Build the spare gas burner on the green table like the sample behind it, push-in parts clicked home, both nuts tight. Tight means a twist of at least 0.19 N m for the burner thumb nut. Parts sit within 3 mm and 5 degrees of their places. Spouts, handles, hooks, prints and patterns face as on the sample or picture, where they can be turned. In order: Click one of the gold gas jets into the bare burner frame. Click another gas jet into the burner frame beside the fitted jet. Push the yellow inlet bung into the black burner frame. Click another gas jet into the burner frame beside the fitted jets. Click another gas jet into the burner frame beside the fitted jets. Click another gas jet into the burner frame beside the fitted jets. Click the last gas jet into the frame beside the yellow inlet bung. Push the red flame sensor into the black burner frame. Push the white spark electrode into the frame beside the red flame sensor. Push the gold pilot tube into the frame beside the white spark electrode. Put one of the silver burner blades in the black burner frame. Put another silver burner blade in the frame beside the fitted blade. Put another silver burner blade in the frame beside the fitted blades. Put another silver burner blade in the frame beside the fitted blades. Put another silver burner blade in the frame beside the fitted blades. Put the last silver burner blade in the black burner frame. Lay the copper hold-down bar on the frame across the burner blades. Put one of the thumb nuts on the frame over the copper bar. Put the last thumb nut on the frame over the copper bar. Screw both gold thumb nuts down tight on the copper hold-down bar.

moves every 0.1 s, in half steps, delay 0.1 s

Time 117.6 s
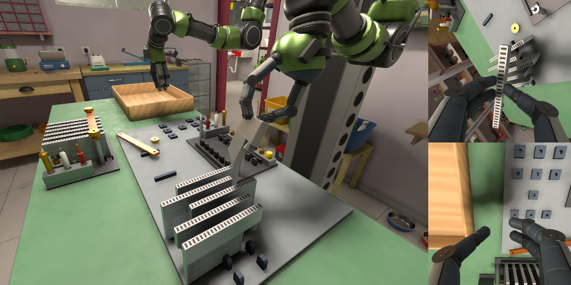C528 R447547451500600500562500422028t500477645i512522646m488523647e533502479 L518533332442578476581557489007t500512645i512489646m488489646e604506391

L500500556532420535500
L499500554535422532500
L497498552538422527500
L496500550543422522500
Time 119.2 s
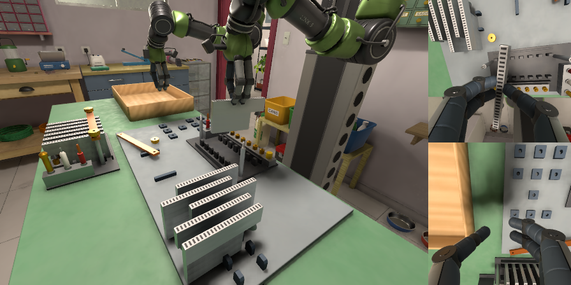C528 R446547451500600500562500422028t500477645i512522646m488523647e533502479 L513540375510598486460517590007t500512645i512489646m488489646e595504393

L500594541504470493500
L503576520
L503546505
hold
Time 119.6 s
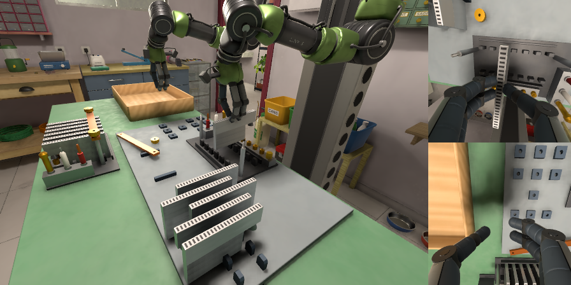C528 R447547451500600500562500422028t500477645i512522646m488523647e533502479 L513552381516598489449518584007t500512645i512489646m488489646e597504394

hold
hold
hold
hold
hold
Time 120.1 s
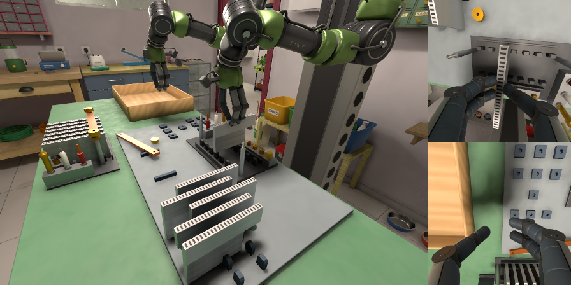C528 R447547451500600500562500422028t500477645i512522646m488523647e533502479 L513554381515598489449517584007t500512645i512489646m488489646e597505395

hold
L504498499
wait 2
Lt500488495i500511495m500511495
hold
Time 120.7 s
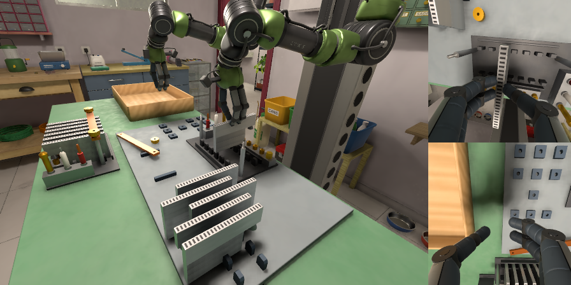C528 R447547451500600500562500422028t500477645i512522646m488523647e533502479 L514554380515598489449517584007t500512645i512489646m488489646e597505395

hold
L502500501
L502504501
L502510501
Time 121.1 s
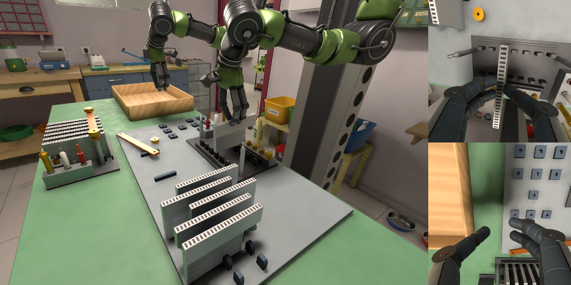C528 R447547451500600500562500422028t500477645i512522646m488523647e533502479 L514554380515598489449517584007t500513645i512489646m488489646e597505395

L502512501
L502512501
L502512500
L502512500
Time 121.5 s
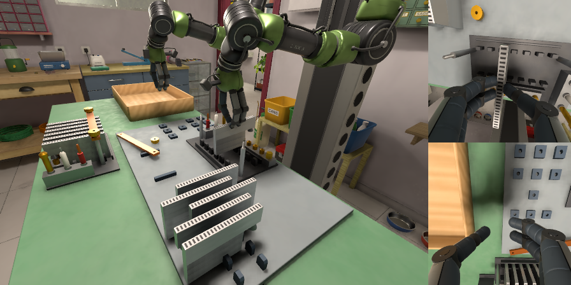C528 R447547451500600500562500422028t500477645i512522646m488523647e533502479 L514556381515598489449517584007t500513645i512489646m488489646e598505395

L502512500
L500510500
L497508497
L497506497498500500500
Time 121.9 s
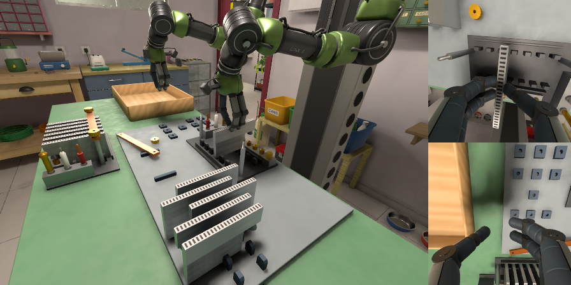C528 R447547451500600500562500422028t500477645i512522646m488523647e533502479 L514558380515598489449517584007t500513645i512489646m488489646e598505395

L500508498497500503500
L505510503495500505500
L507512504
L510510506495500505500
